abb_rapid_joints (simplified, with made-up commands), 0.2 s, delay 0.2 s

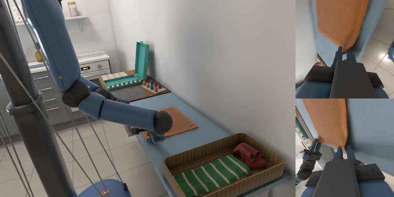R joints 25 -3 75 40 -94 -30, 359 -189 26, 0 70 -71, 0 -71 -70, 17. L joints -54 -21 90 -47 -51 -11, 350 60 26, 70 0 -71, -71 0 -70, 18. Torso joints 838. Base. Camera 144 -899 540, 27 88 -40, 93 -34 -11
T_ROB_R: MoveAbsJ [25.0,-3.0,75.1,39.7,-93.8,-30.0], v10, fine, tool0;
T_ROB_R: g_MoveTo 17.5;
T_ROB_L: MoveAbsJ [-54.1,-20.6,90.4,-47.4,-50.8,-11.1], v10, fine, tool0;
T_ROB_L: g_MoveTo 17.8;
Set_torso [837.7];
Set_base [0.0,0.0,0.0];

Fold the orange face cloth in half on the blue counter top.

T_ROB_R: MoveAbsJ [25.0,-3.6,82.1,31.8,-96.2,-29.8], v200, fine, tool0;
T_ROB_L: MoveAbsJ [-54.0,-22.9,98.7,-34.0,-58.0,-22.0], v300, fine, tool0;
Set_base [-0.1,0.1,0.0];
